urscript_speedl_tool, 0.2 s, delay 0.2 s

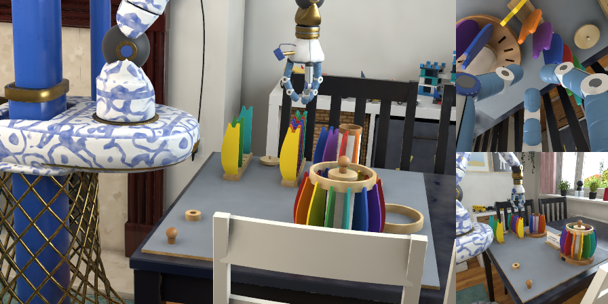R 207 413 1839, 1 100 0, -13 0 99, 21, tips 0 -19 147, 16 9 146, -16 9 147. Base. Camera 640, 1 29 96, 100 -4 0

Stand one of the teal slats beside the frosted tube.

speedl(in_tool([0.171, 0.219, 0.043, 0.00, 0.01, 0.40]), a=5)
rq_move(218)
set_thumb([0.000, 0.000, 0.000])
set_index([0.000, 0.000, 0.000])
set_middle([0.000, 0.000, 0.000])
set_base([0.000, 0.000, 0.00])
